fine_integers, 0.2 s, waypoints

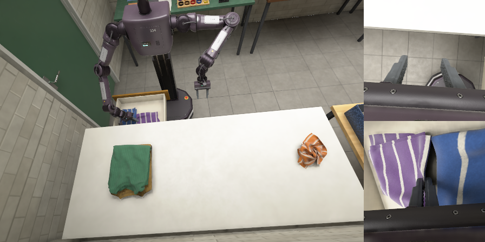R 413 -259 675, 5 62 -79, 1 -79 -62, 3. L 400 325 951, 40 0 -92, 0 -100 0, 58. Base. Camera 1130 235 2014, -45 -6 -89, 4 100 -9
41295,-25855,67502,-24767,136,-656,289,39951,32535,95101,30744,28,6434,5821,0,0,0

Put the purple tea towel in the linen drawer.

41369,-26173,67523,-24727,160,-593,1789,39966,32536,95097,30736,32,6415,5822,-6,-4,2
